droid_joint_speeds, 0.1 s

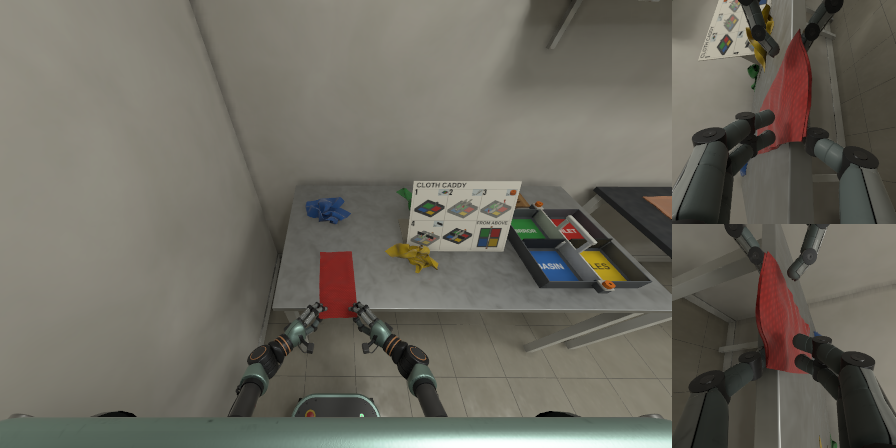R joints -14 -2 67 109 -44 -118, 419 -64 812, 71 67 -23, 31 0 95, 19, tips 0 -19 145, 12 17 147, -12 18 147. L joints -14 -4 67 107 -44 -119, 419 51 812, 71 -67 -23, -31 1 -95, 18, tips 0 18 145, 12 -17 147, -12 -16 147. Torso joints 851. Base. Head 0 49. Camera 130 0 1610, 66 0 -75, 0 -100 0

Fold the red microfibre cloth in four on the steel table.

[0.01, 0.00, -0.03, 0.03, -0.01, -0.04, 0.93, 0.000, 0.063, -0.022, 0.000, -0.046, -0.012, 0.000, -0.062, -0.012, 0.00, 0.00, 0.00, 0.01, 0.00, -0.01, 0.93, 0.000, -0.072, -0.021, 0.000, 0.056, -0.011, 0.000, 0.055, -0.012, 0.000, 0.000, 0.000, 0.00, 0.00, 0.00]
